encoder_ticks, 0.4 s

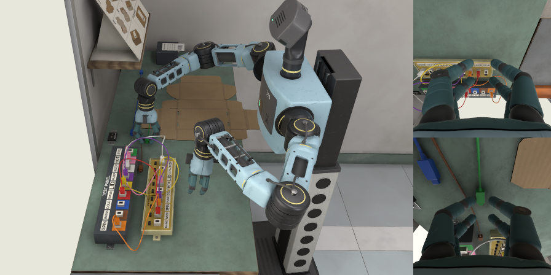R joints 66 45 -76 86 82 -76 -134, 527 -197 28, 3 20 -98, -99 15 0, 21, tips 19 -19 131, 19 18 131, -19 19 131, -19 -19 131. L joints 89 72 -79 135 89 -92 -33, 378 228 183, 14 -1 -99, 11 99 0, 27, tips 19 22 131, 19 -22 131, -19 -22 131, -19 21 131. Torso joints 690. Base. Camera 503 1174 1173, -12 -76 -64, -99 13 4
2797,2562,1180,3021,2977,1179,524,21,19,-19,131,19,18,131,-19,19,131,-19,-19,131,3056,2864,1144,3581,3061,997,1668,27,19,22,131,19,-22,131,-19,-22,131,-19,21,131,690,0,0,2048

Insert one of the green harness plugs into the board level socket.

2788,2547,1176,3001,2967,1193,522,0,19,-12,131,19,11,131,-19,13,131,-19,-13,131,3056,2863,1144,3580,3061,997,1667,27,19,22,131,19,-23,131,-19,-22,131,-19,22,131,689,0,0,2048
